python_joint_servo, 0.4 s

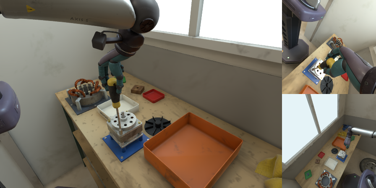R joints 78 56 66 78 -17 94 -117, 418 -248 1125, 0 0 -100, -21 98 0, 27, tips 15 25 125, 24 68 126, 6 66 126, -10 40 66, -21 39 59. Torso joints 798. Base. Camera 221 -652 1360, 51 69 -51, 78 -62 -5
arm.servo_j([1.355, 0.979, 1.145, 1.356, -0.305, 1.641, -2.037])
arm.gripper.move(0.027)
arm.move_thumb(0.015, 0.025, 0.125)
arm.move_index(0.024, 0.068, 0.126)
arm.move_middle(0.006, 0.066, 0.126)
arm.move_ring(-0.010, 0.040, 0.066)
arm.move_little(-0.021, 0.039, 0.059)
torso.move(0.798)
base.move(0.000, 0.000, 0.000)

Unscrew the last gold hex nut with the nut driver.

arm.gripper.move(0.011)
arm.move_thumb(0.015, 0.032, 0.123)
arm.move_index(0.023, 0.063, 0.125)
arm.move_middle(0.006, 0.064, 0.125)
arm.move_ring(-0.010, 0.040, 0.064)
arm.move_little(-0.021, 0.040, 0.058)
